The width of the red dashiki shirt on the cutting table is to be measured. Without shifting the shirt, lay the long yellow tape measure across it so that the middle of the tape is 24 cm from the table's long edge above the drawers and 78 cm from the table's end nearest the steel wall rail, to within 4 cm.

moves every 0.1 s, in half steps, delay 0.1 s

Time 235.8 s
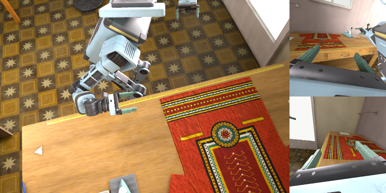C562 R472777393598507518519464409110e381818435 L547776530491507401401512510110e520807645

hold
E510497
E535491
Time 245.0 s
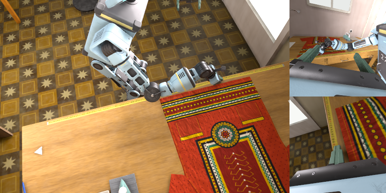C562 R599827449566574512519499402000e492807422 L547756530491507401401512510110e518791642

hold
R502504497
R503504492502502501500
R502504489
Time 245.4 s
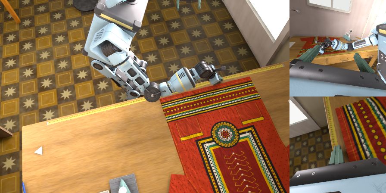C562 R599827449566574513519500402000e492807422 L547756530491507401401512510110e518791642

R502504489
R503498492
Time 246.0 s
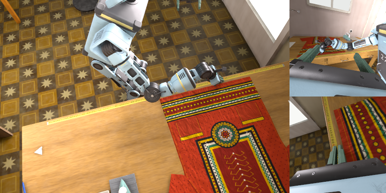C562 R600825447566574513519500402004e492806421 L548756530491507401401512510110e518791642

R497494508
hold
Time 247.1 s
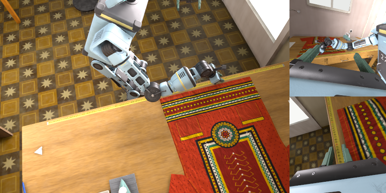C562 R599825450565575514521500402027e493806422 L547756530491507401401512510110e518791642

R500512500
R500512500
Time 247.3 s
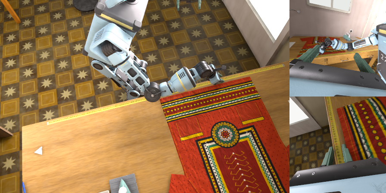C562 R599826450565575514521500402027e492806422 L547756530491507401401512510110e518791642

R500512500
R500500500500500500500
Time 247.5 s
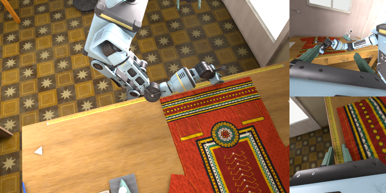C562 R599827450565574514521500402027e492807422 L547756530491507401401512510110e518791642

hold
hold
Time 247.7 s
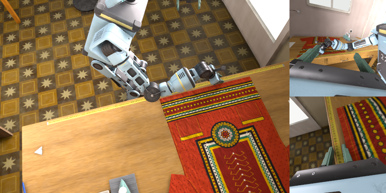C562 R599827450566574514521500402027e492807422 L547756530491507401401512510110e518791642

hold
hold
hold
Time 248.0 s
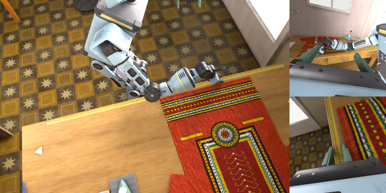C562 R599827450565574514521500402027e492807422 L547756530491507401401512510110e518791642

R500502500
R500504500499500502473
hold
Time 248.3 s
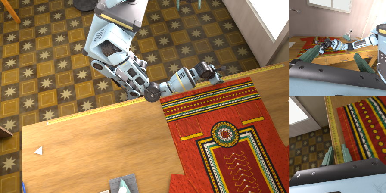C562 R599827449565574514521500402026e492807422 L547756530491507401401512510110e518791642

hold
hold
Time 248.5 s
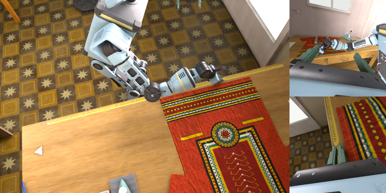C562 R599827449565575513521499402005e492806422 L547756530491507401401512510110e518791642

R499504502
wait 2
R502496501501500498500
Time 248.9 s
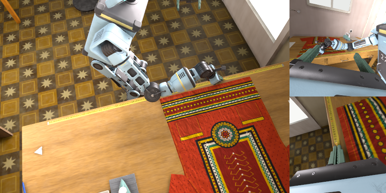C562 R599827450565575514521500402002e492807422 L547756530491507401401512510110e518791642

R506484501502500497500
R511460502503500492500
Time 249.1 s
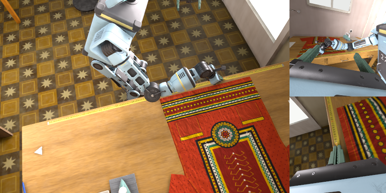C562 R600826450566574514521500402002e492807422 L547756530491507401401512510110e518791642

R517440503502500489500
R524424499502500485500
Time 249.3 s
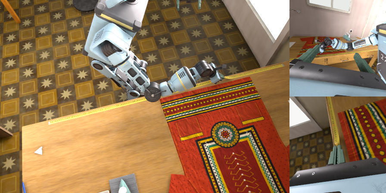C562 R601821450568572515521500402002e493806421 L547756530491507401401512510110e518791642

R533418492503502483500
R544422478503504483500
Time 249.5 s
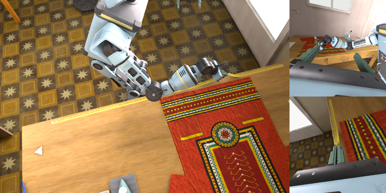C562 R604812450572567515521500402002e495804421 L547756530491507401401512510110e518791642

R553428465502506485500
R558434453504508486500
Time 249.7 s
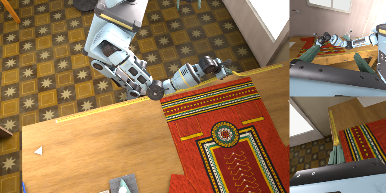C562 R609804447576563515519500402002e498800421 L547756530491507401401512510110e518791642

R558442449504508486500
R549468436501510487500
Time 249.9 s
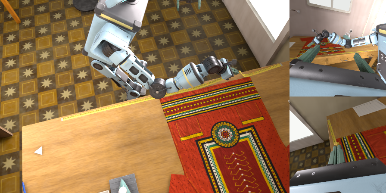C562 R615797441580559513516501401002e501796421 L547756530491507401401512510110e518791642

R539496423499514490500
R527524415500516493500
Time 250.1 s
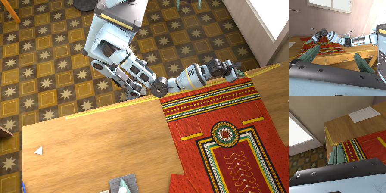C562 R620794434583555510512500401002e503793422 L547756530491507401401512510110e518791642

R521540414500516496500
R514550417500516496500
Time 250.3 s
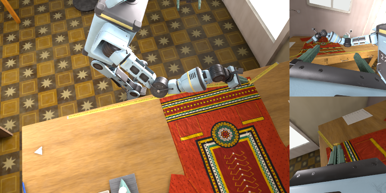C562 R623796427584553507508500400002e503792421 L547756530491507401401512510110e518791642

R513552419500514496500
R512558425501512498500
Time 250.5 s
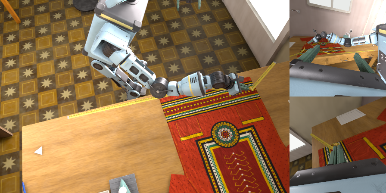C562 R624801418585552502502500400002e503792420 L547756530491507401401512510110e518791642

R511562434500510500500
R509562440
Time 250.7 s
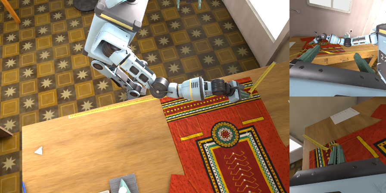C562 R626809407586552498497501400002e503792420 L547756530491507401401512510110e518791642

R508558446500504500500
R507548455500506500500
